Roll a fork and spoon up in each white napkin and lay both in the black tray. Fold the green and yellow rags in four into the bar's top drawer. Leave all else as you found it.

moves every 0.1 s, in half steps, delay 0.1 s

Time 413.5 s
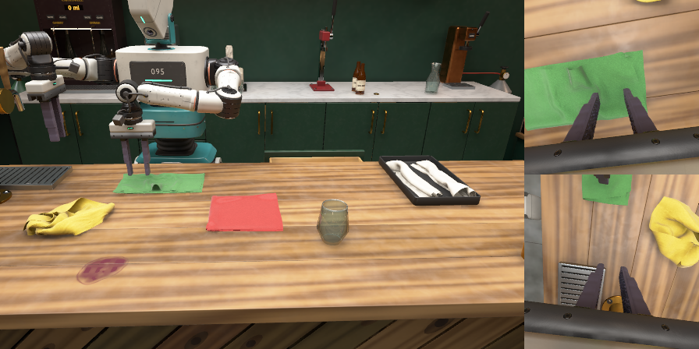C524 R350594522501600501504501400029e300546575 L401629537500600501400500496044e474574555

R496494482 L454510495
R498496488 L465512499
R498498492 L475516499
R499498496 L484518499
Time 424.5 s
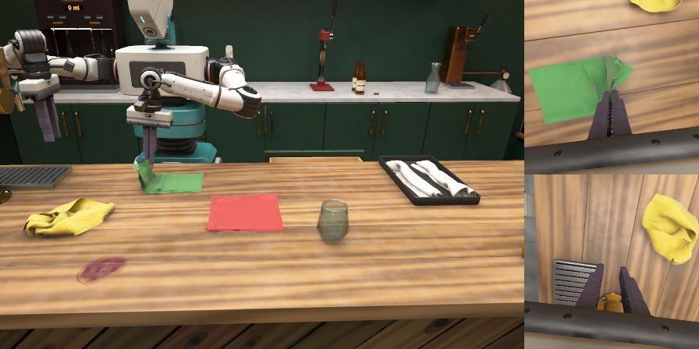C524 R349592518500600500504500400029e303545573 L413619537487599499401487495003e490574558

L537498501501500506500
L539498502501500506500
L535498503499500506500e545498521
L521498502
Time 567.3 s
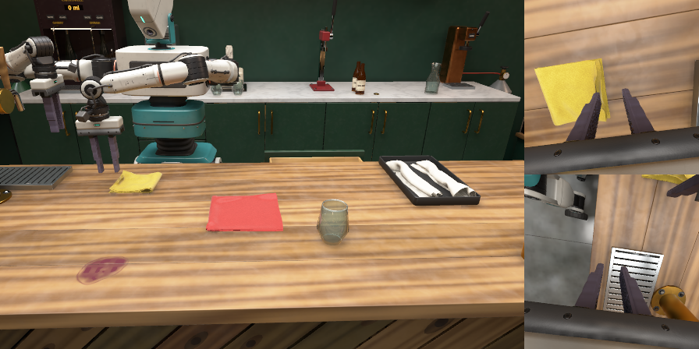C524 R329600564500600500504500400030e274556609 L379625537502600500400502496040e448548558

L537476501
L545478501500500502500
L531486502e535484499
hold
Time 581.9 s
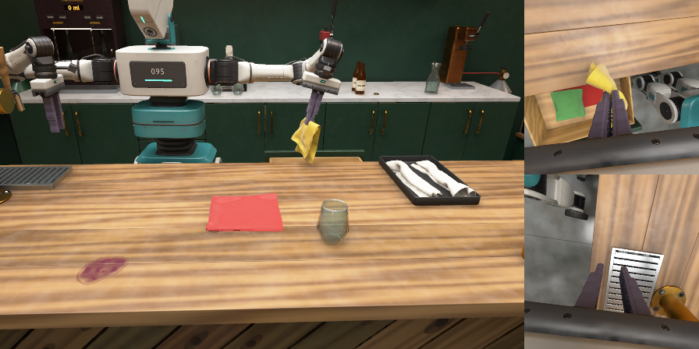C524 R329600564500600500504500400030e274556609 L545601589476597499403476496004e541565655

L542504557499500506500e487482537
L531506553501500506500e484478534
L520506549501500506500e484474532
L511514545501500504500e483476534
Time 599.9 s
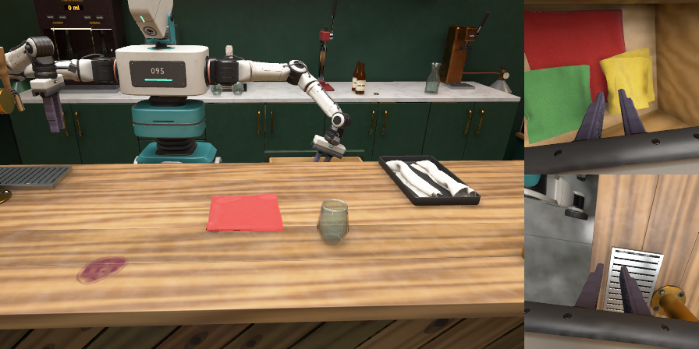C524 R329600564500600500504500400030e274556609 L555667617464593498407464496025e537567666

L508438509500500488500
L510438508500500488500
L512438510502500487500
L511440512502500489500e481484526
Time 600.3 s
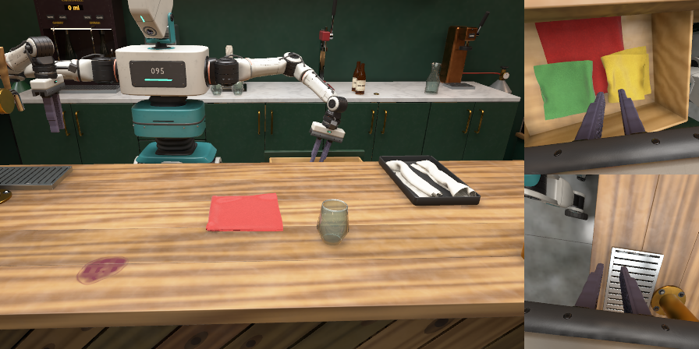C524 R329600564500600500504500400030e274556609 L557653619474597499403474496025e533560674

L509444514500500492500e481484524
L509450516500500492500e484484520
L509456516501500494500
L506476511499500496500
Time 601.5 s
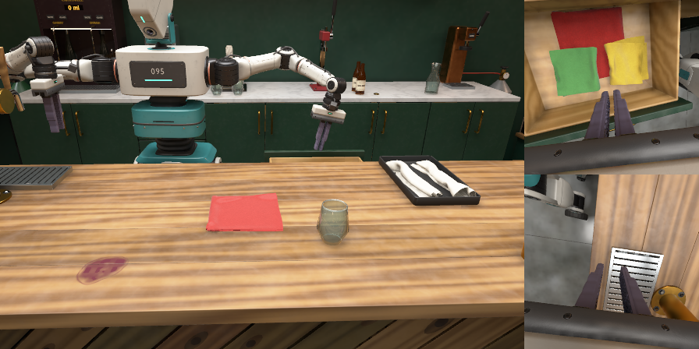C524 R329600564500600500504500400030e274556609 L560639628478598499402478495009e526555682

L502502540500500508500
L502502538500500508500
L502502522501500506500
hold
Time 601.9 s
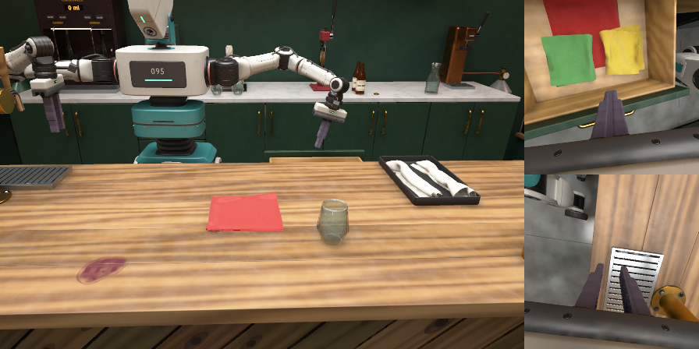C524 R329600564500600500504500400030e274556609 L561640637472596499404472495000e524555685

L500500500
hold
L498502498
L485512489
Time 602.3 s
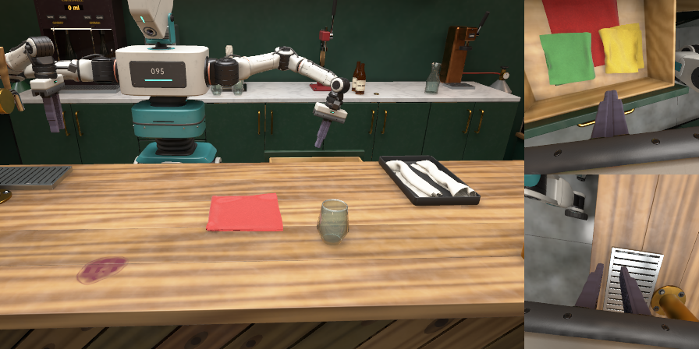C524 R329600564500600500504500400030e274556609 L561640637472596499404472495000e524555684

L471522477498500500500
L464528475
L462532475
L463536477500500502500
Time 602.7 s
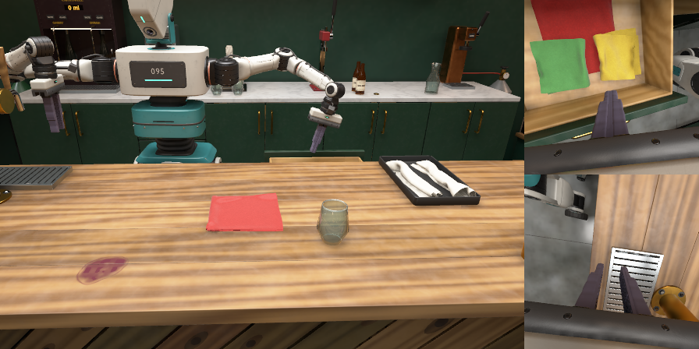C524 R329600564500600500504500400030e274556609 L554645632472596499404472496000e524556685

L463538479
L459540480e497518505
L455544479
L453548481500500498500
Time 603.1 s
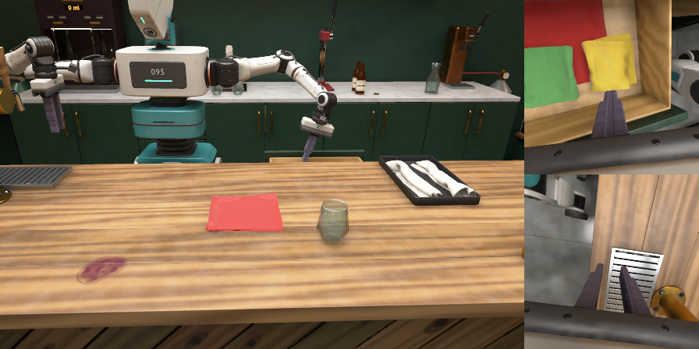C524 R329600564500600500504500400030e274557609 L545654628471596499404471496000e525559684

L456552483
L458552486
L463550487500500498500
L467548490e514504487
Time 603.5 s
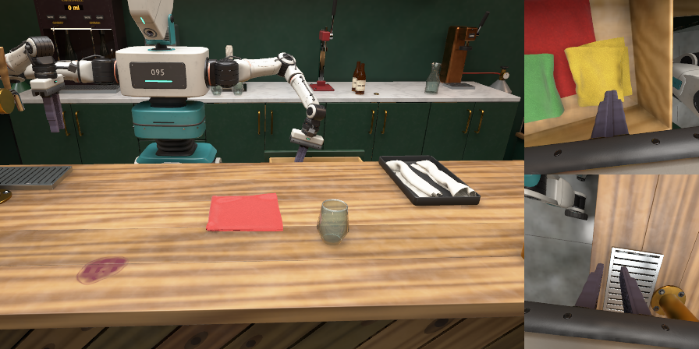C524 R329600564500600500504500400030e274557608 L536665624472596499404472496000e526562683

L474546495e518496480
Re500498500 L481544498e516502480
L485540499
L492532500
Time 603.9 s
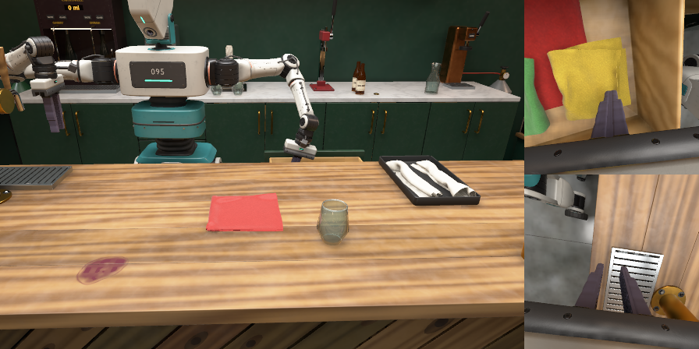C524 R329600564500600500504500400030e274557609 L530675623473596499404473496000e529563679

L498526498
L500524500
L500520500
L500510500
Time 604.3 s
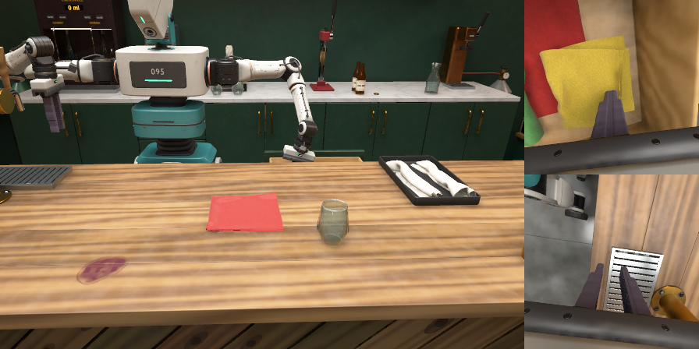C524 R329600564500600500504500400030e274557609 L529682623473596499404473496000e531565676

L500502500
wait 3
L500502500
hold
L500502500
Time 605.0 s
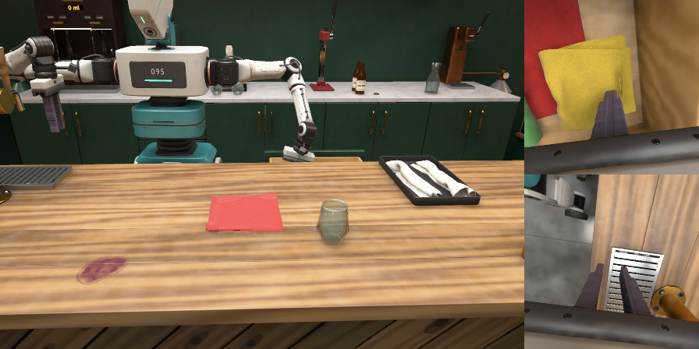C524 R329600564500600500504500400030e274557609 L529682623473596499404473496000e532566676

L498502500
hold
L498502498
hold
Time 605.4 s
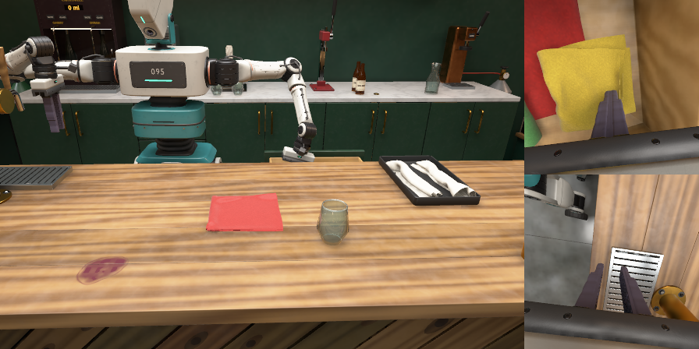C524 R329600564500600500504500400030e274557609 L529683623473596499404473496000e532566675

L498504498
L496504499
L494502499
L490502500
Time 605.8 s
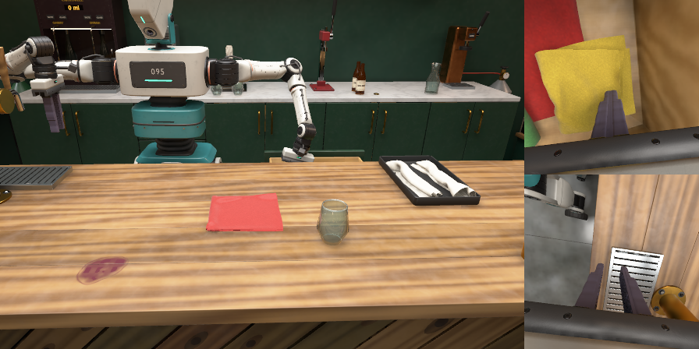C524 R329600564500600500504500400030e274557609 L529684622473596499404473496000e532566675

L490500500
L489500498
L489502498
L487502498
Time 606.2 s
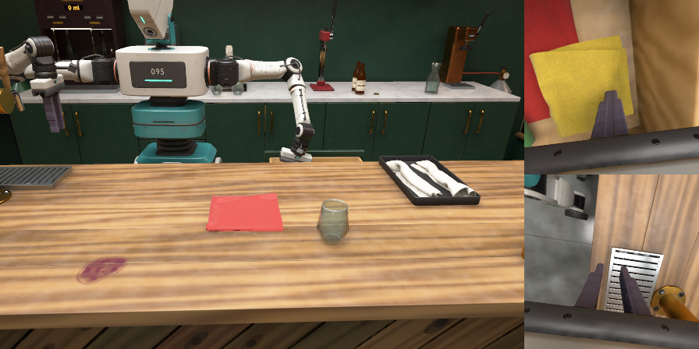C524 R329600564500600500504500400030e274557609 L526684622473596499404473496000e532566675

L489502498
hold
hold
hold
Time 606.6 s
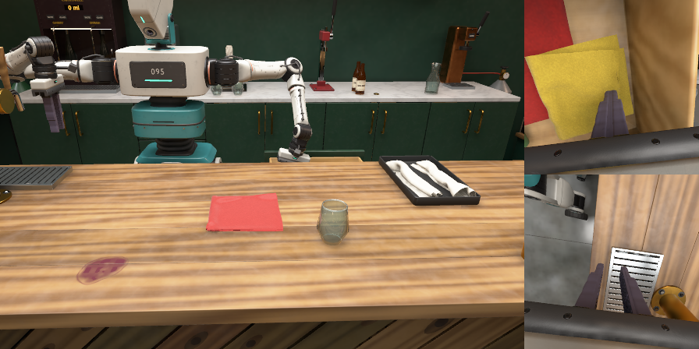C524 R329600564500600500504500400030e274557609 L524684622473596499404473496000e532566675

L500488500
L502474502498500502500
L504466501
L506462501
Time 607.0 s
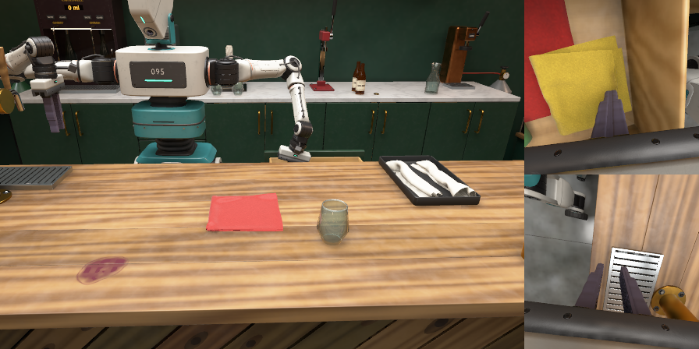C524 R329600564500600500504500400030e274557609 L525680622472596498404472496000e531564676

L511460502
L515458503e486484519
L523456501e485490517
L529454502
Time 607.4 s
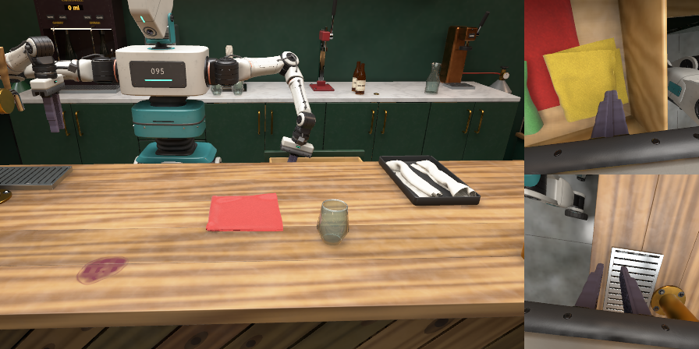C524 R329600564500600500504500400030e274556609 L528671622472596498404472496000e529560680

L538452505500500502500
L542452508
L544452507500500502500
L546452507
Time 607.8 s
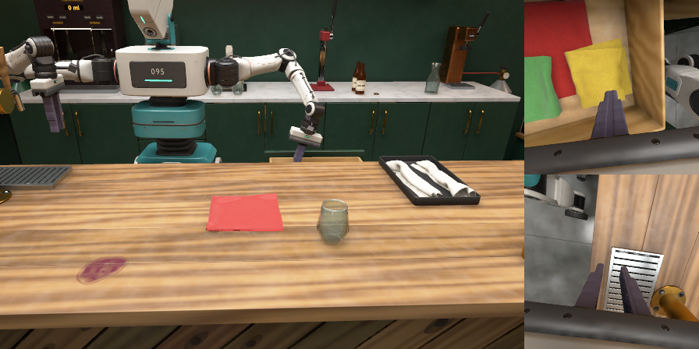C524 R329600564500600500504500400030e274557609 L536660624471596498404471496000e526557682

L547454509500500502500
L545456511
L544458514500500502500
L544458515e500500500
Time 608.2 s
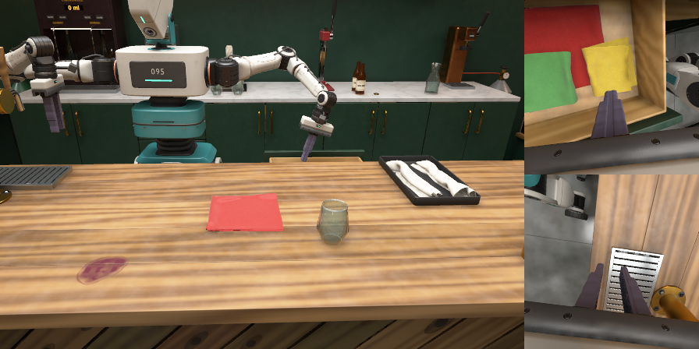C524 R329600564500600500504500400030e274557609 L546650626470595498405470496000e526554682

L544460515
L540464516500500502500
L525478511
L509492502
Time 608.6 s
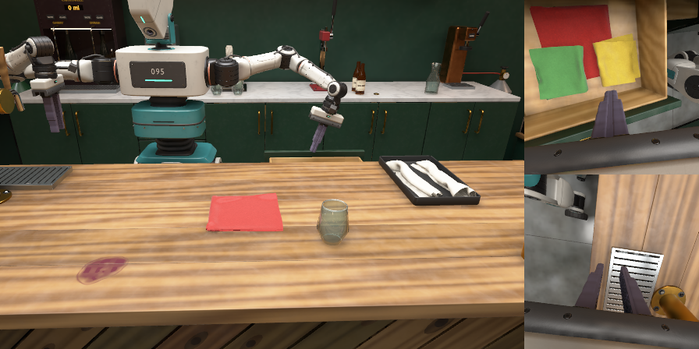C524 R329600564500600500504500400030e274557609 L556641629469595498405469496000e526554682

hold
hold
L506498521
L511496545500500502500
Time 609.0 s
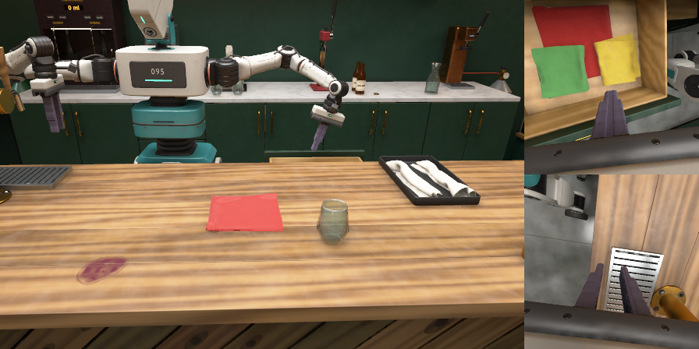C524 R329600564500600500504500400030e274557609 L556641630469595498405469496000e527554681

L511496555
L509498555500500502500
L506498560500500502500
L505498562500500502500
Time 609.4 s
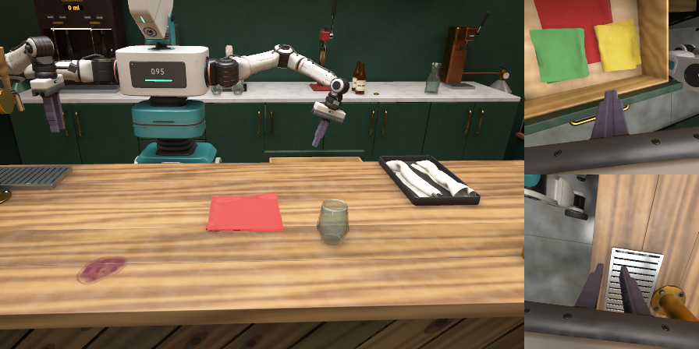C524 R329600564500600500504500400030e274557609 L558640642467594498406467496000e524553685

L502504569
L499512574
L499518574
L500524567e486504513
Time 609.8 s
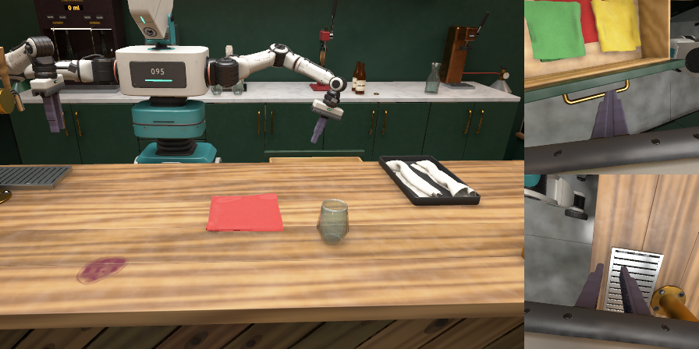C524 R329600564500600500504500400030e274557609 L559641658466594498406466496000e518553690

L499532553e496494503
L498538541e505490495
L500544529e509496492
L500548520e518500486
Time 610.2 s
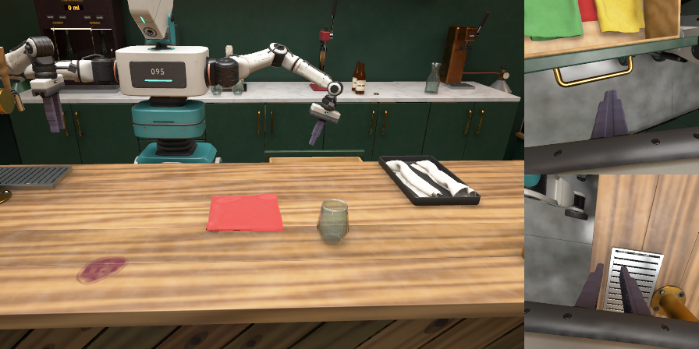C524 R329600564500600500504500400030e274557609 L558649669466594498406466496000e517552691

L500548510e521504483
L501548504
L500546500
L500540498
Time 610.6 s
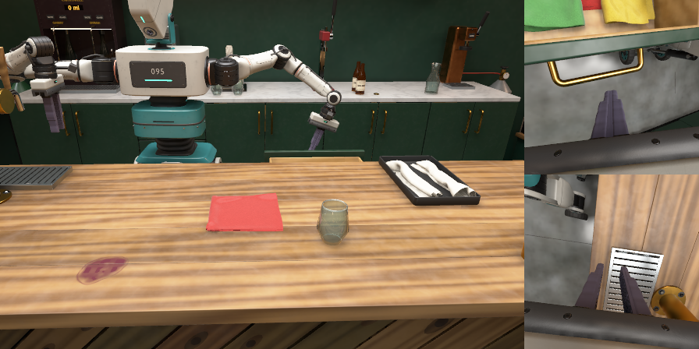C524 R329600564500600500504500400030e274556609 L558660671466594498406466496000e520554688

L500530492
L501522485
hold
L501502496
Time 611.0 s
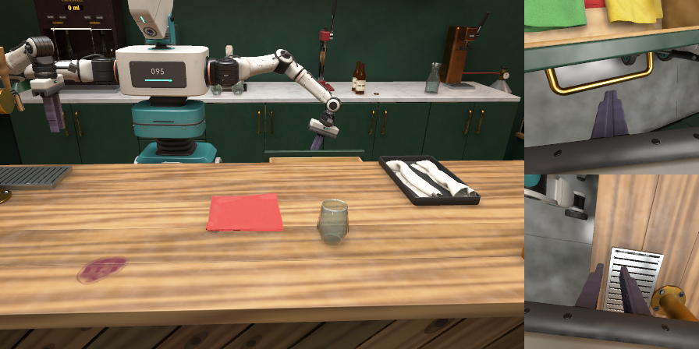C524 R329600564500600500504500400030e274556609 L558666669466594498406466496000e522559687

L500500500
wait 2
L499500496
L500500492500500502500
L502500487
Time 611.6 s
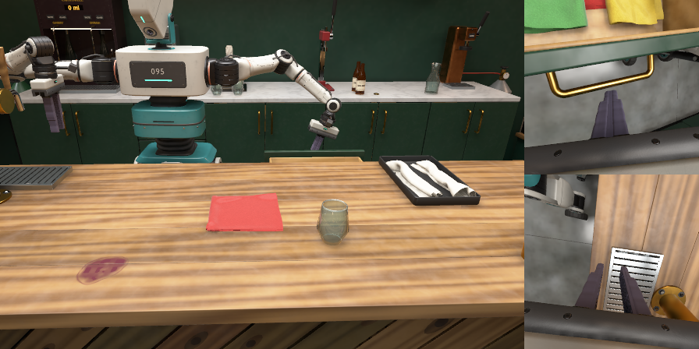C524 R329600564500600500504500400030e274556609 L558666668466594498406466496000e522559687

L501500485
L501498484498500498500
L500498482496498499500
L499500478496498499500
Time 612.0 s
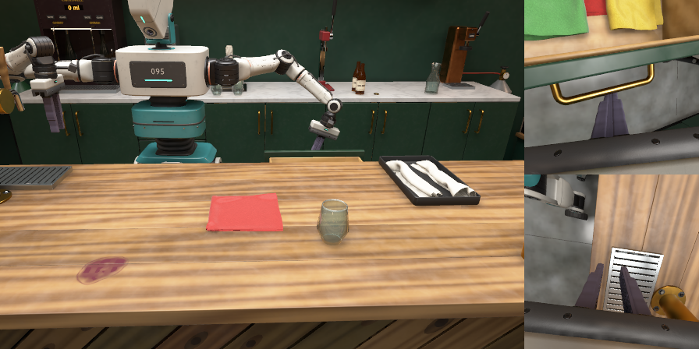C524 R329600564500600500504500400030e274556609 L558666665466594498406466496000e523559686

L502500469493498497500
L501500465493498497500
L501500463493498495500
L502500461491498496500
